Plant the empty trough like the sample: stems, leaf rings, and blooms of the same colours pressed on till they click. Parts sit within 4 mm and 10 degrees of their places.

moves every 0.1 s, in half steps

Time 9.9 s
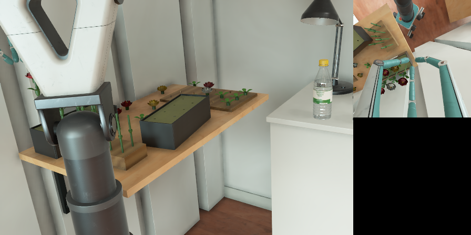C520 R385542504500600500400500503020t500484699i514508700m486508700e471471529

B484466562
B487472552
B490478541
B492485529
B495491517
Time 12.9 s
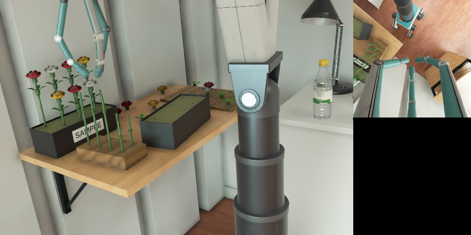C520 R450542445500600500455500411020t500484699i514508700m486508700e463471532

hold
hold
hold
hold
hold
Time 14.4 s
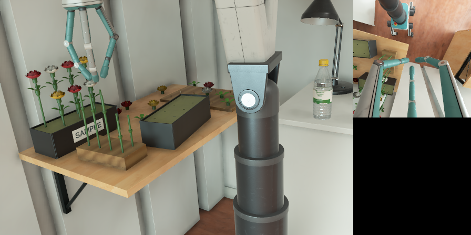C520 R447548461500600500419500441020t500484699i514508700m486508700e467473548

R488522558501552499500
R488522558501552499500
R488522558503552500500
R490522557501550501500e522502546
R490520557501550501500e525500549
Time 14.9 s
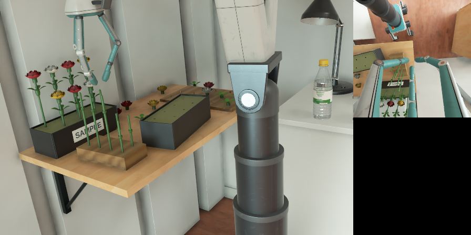C520 R445553473500600500404500472020t500484699i514508700m486508700e471474558

R490520557500550500500
R488520558500552500500
R490522557500552500500
R488522558500552500500
R488522555500552500500
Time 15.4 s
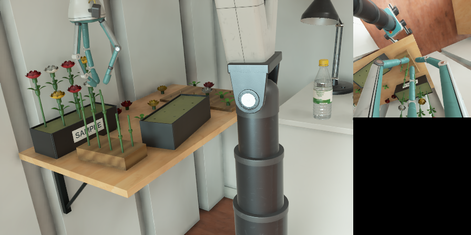C520 R442557485500600500400500507020t500484699i514508700m486508700e476475567

R488520555500552500500
R488522558500552500500
R488522558500550500500
R490522557501550501500
R490520557501550501500e528504535
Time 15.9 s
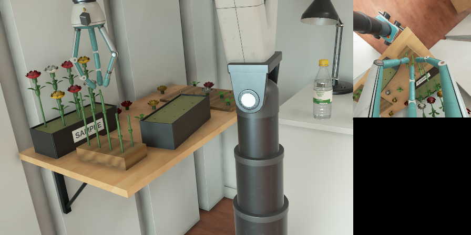C520 R440561497500600499408500540020t500484699i514508700m486508700e481477575

R488520555503550500500e528504535
R490518551500546500500e526504531
R491514541500538500500
R496510527500526500500
hold
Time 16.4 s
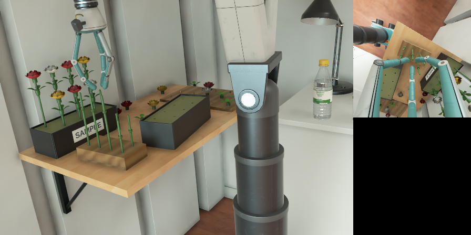C520 R438565507500600500424500564020t500484699i514508700m486508700e486478580

hold
hold
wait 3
R500498494
hold
hold
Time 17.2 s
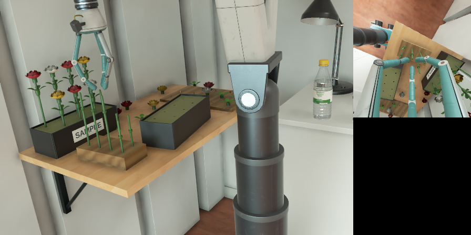C520 R438565507500600500425500566020t500484699i514508700m486508700e486478580

hold
hold
R500506494500508500500
R498518493500516500500
R498536493500522500500
R498552493500522500500
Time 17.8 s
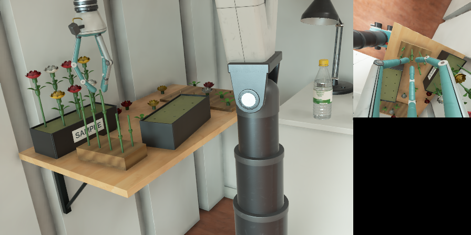C520 R438568506500600500429500571020t500484699i514508700m486508700e485479580

R500568494
R500580497
R500578497
R501568499
R503550497
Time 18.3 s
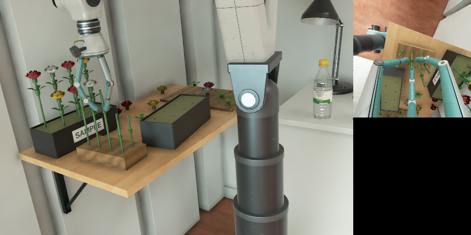C520 R437582506500600500434500575020t500484699i514508700m486508700e483487579

R503536497
R501520496
hold
hold
Rt500503500i497498500m503499500
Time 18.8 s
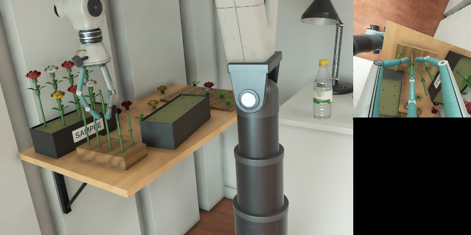C520 R437587506500600500434500575020t500484699i514508700m486508700e483490578

Rt500505500i495497500m505497500
Rt500505500i495497500m505497500
Rt500501500i497499499m503499499
Rt500501500i497499499m502499499
Ri498499499m502499499
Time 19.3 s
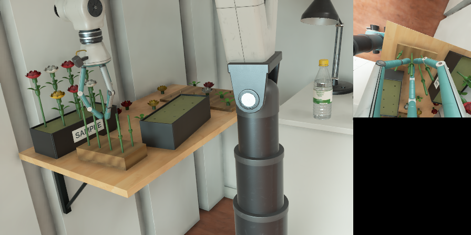C520 R437587506500600500434500575008t500489699i508505699m491505699e483490578

Rt500502500
hold
hold
Ri501500501m499500501
hold
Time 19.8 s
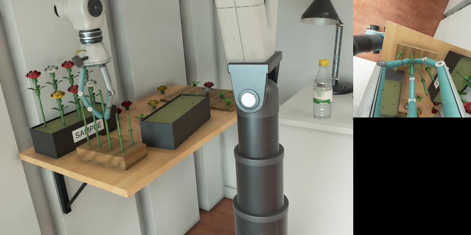C520 R437587506500600500434500575006t500490699i508505699m492505699e483490579

hold
hold
R501490499
R501478499
R500456497
R501432496
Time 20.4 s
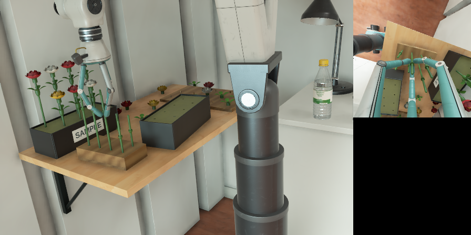C520 R437584506500600500434500575007t500490699i509505700m491505700e483488579

R501404496e510448504
R503380497500502500500e516432507
R507364504500506500500
R513354512500510500500
R528358532501514499500
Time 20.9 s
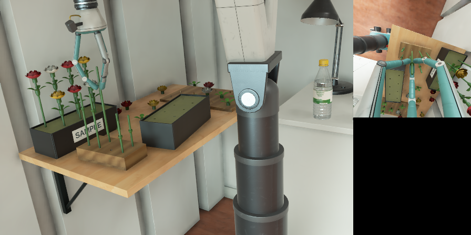C520 R438562507499600500436500577007t500490699i509505700m491505700e487476580

R542368551501516499500
R560392574501516499500
R573414592500516500500e608468576
R581442606500516500500e622482581
R589462613501516499500e632496582
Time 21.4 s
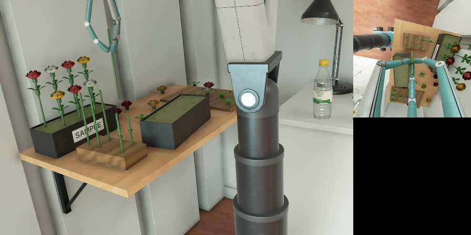C520 R449542521499600500444500583007t500490699i509505700m491505700e503467592

R591482616500516497500e639510578
R592496618501516499500
R592508618501516499500
R592516618501516499500
R591524616501518499500
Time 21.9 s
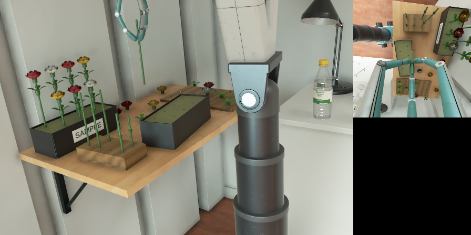C520 R466541545499600500454500589007t500490699i509505700m491505700e531471606

R590530614501518499500e661550538
R587536611501516499500e656550525
R584536606501514499500e650548514
R574534593501512499500
R564532578501512499500
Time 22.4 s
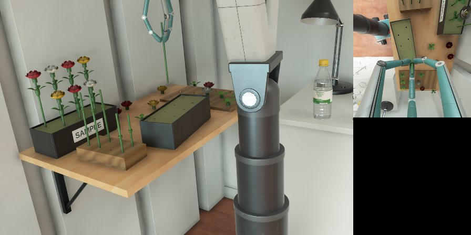C520 R483548567500600500463500593007t500490699i509505700m491505700e560480611

R549526561501510499500
R541522547501508499500
R530516535501506499500
R523512528
R517510519500504500500
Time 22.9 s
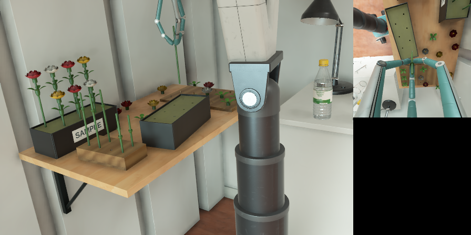C520 R491553577500600500468500595007t500490699i509505700m491505700e573486610

R513510515
R509510508
R506512503
R503512500
R501514496
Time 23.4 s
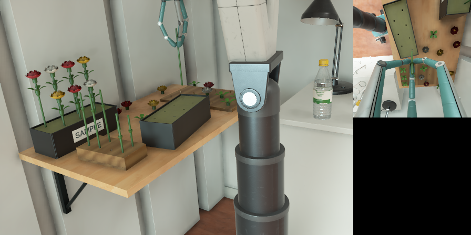C520 R493555580500600500470500595007t500490699i509505700m491505700e576487609

R501514496
R501514496
R500514497
R500512497
R500512497
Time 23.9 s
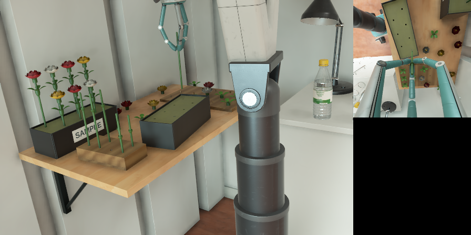C520 R493558580500600500469500595007t500490699i509505700m491505700e576488609

R501510496
R501508496
hold
hold
hold
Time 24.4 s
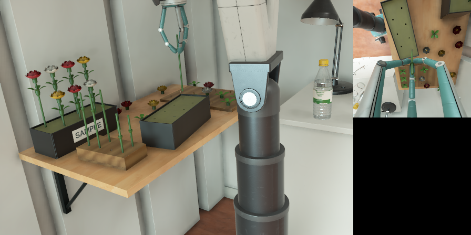C520 R493560580500600500470500595007t500490699i509505700m491505700e576488609

hold
R500500497
R500504497
R500512497
R500520497
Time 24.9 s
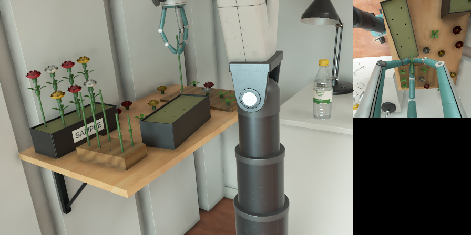C520 R493561580500600500470500595007t500490699i509505700m491505700e576488609

R499524499
R500524500
R501522499
R500520497
R501520496
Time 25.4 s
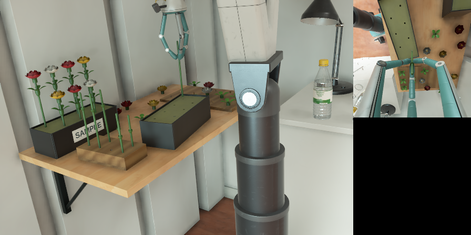C520 R492566580500600500470501595007t500490699i509505700m491505700e576489609

R501520496
R501522496
R501526496
R501532496
R501538496501500501500
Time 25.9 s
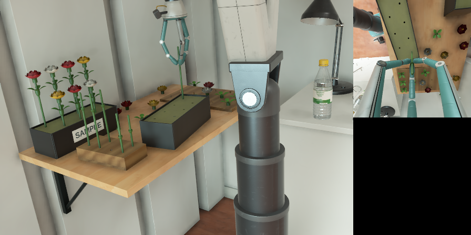C520 R493571580500600500469500595007t500490699i509505700m491505700e575490609

R500540494
R500536494
R500528494
R501520496
hold
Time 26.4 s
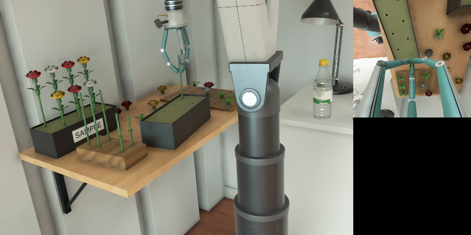C520 R492578579500600500469500595007t500490699i509505700m491505700e575492610

hold
hold
hold
R500498497t500497500i502502500m498502500
Rt500494500i506503500m495504500
Rt500494500i505503500m495503500
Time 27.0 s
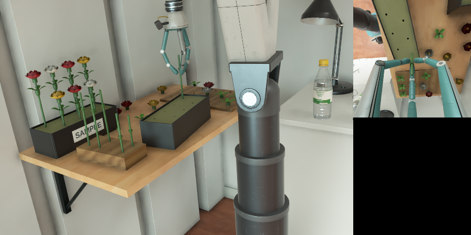C520 R492579579500600500469500595015t500486699i512507700m488507700e575492610

hold
hold
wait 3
R501496496
R501484496
R501468496
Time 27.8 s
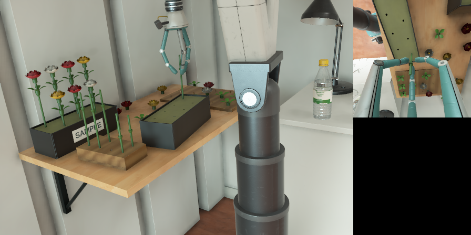C520 R492578579500600500469500595019t500484699i514508700m486508700e575492610

R500442497
R500414497e513482495
R497386494500502500500e507474496
R491368486
R472374465500504500500
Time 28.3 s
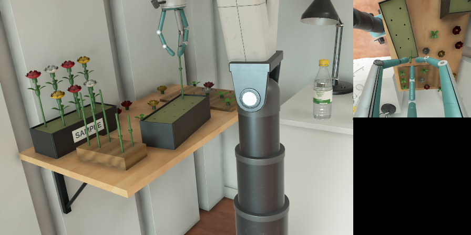C520 R492560579499600500470500596019t500484699i514508700m486508700e575488609

R449392443500504500500
R423424418501506499500
R403454402501506499500e361448503
R394484390499506499500e349454493
R393504386500506500500
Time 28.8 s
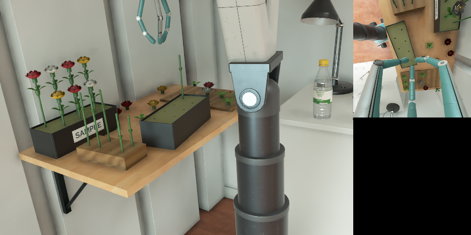C520 R476548563500600500474500597019t500484699i514508700m486508700e553479610

R393520386500506500500
R393528386499506501500
R394536388499506501500
R396540389499506501500e358500449
R397546390499506501500e363502441
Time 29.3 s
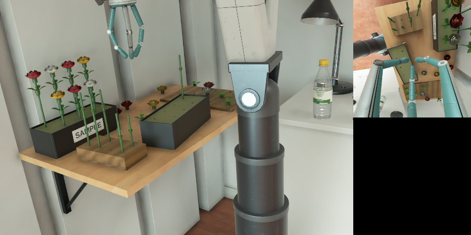C520 R455554542501600500478500598019t500484699i514508700m486508700e521475603

R399548392499506501500
R403550396500506503500
R412548404500506503500
R431538422
R451528444499504501500
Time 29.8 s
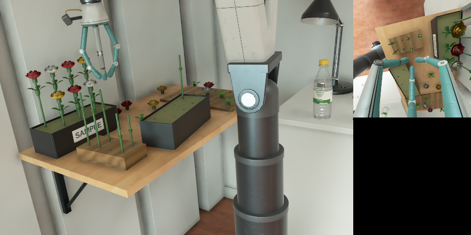C520 R437563524501600500481500598019t500484699i514508700m486508700e497478590

R472514468
R488508483
hold
hold
hold
R500506494
